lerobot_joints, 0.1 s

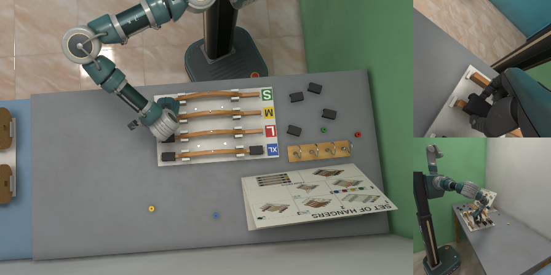R joints 70 94 -100 115 97 -83 -140, 250 -400 845, 15 -6 -99, -92 37 -16, 15, tips 16 26 124, 15 67 125, 7 45 63, -10 43 56, -22 42 51. Torso joints 710. Base. Camera 540 -372 2119, -12 5 -99, 44 90 -1
{"j1.pos": 69.5, "j2.pos": 93.9, "j3.pos": -99.5, "j4.pos": 115.0, "j5.pos": 97.1, "j6.pos": -82.9, "j7.pos": -140.2, "grip.pos": 16, "thumb_x.pos": 16.4, "thumb_y.pos": 25.8, "thumb_z.pos": 124.1, "index_x.pos": 15.1, "index_y.pos": 67.0, "index_z.pos": 125.2, "middle_x.pos": 6.9, "middle_y.pos": 45.2, "middle_z.pos": 62.9, "ring_x.pos": -10.4, "ring_y.pos": 42.6, "ring_z.pos": 55.8, "little_x.pos": -22.0, "little_y.pos": 41.8, "little_z.pos": 50.8, "t1.pos": 709.6, "forward.pos": 0.0, "left.pos": 0.0, "turn_left.pos": 0.0}

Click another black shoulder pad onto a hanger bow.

{"j1.pos": 69.0, "j2.pos": 94.8, "j3.pos": -100.0, "j4.pos": 114.8, "j5.pos": 96.5, "j6.pos": -81.2, "j7.pos": -141.5, "grip.pos": 0, "thumb_x.pos": 17.4, "thumb_y.pos": 44.8, "thumb_z.pos": 118.9, "index_x.pos": 17.7, "index_y.pos": 48.3, "index_z.pos": 119.3, "middle_x.pos": 6.9, "middle_y.pos": 44.7, "middle_z.pos": 63.1, "ring_x.pos": -10.7, "ring_y.pos": 42.9, "ring_z.pos": 55.7, "little_x.pos": -21.5, "little_y.pos": 41.8, "little_z.pos": 50.6, "t1.pos": 709.6, "forward.pos": 0.0, "left.pos": -0.1, "turn_left.pos": 0.0}
